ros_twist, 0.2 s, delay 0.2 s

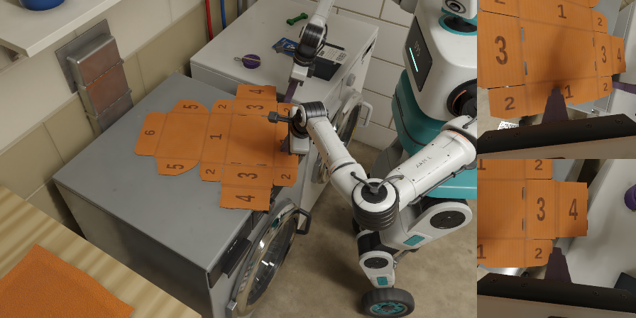R 446 -184 13, 21 -2 -98, -16 -99 -2, 0. L 453 49 17, 19 -38 -90, 4 -92 39, 0. Base. Camera 513 921 962, 6 -65 -75, -100 -8 -1

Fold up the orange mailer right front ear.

right_twist: {linear: {x: 0.003, y: 0.034, z: 0.086}, angular: {x: 0.00, y: 0.00, z: 0.00}}
right_gripper: {position: 0.000}
left_twist: {linear: {x: 0.000, y: 0.000, z: 0.000}, angular: {x: 0.00, y: 0.00, z: 0.00}}
left_gripper: {position: 0.000}
cmd_vel: {linear: {x: 0.000, y: 0.000}, angular: {z: 0.00}}
